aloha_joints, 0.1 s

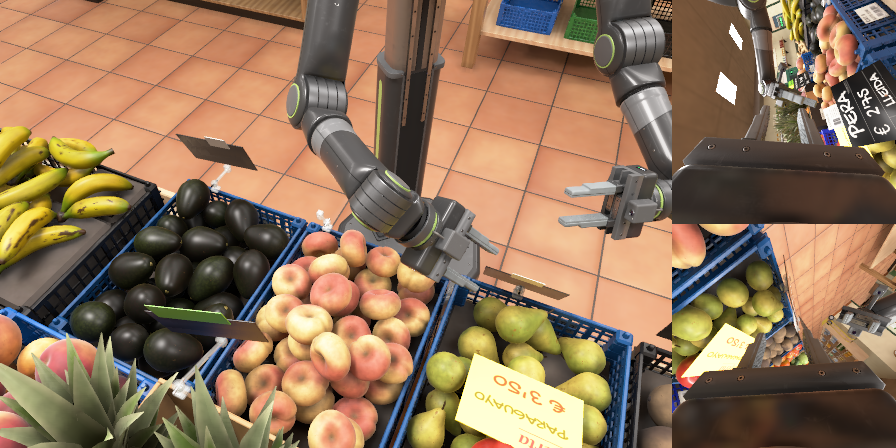R joints 23 23 78 67 -80 -21, 591 -222 269, 29 69 -66, -47 71 53, 53. L joints 42 -1 29 97 -92 -42, 561 -47 304, -18 -98 8, 35 -14 -92, 40. Torso joints 888. Camera 941 -562 880, -63 20 -75, 33 94 -2
[0.732, -0.023, 0.510, 1.689, -1.614, -0.740, 0.36, 0.396, 0.400, 1.370, 1.162, -1.403, -0.359, 0.48, 0.888]

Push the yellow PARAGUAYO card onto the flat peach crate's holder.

[0.717, -0.007, 0.501, 1.730, -1.565, -0.683, 0.36, 0.417, 0.412, 1.358, 1.126, -1.338, -0.206, 0.60, 0.888]
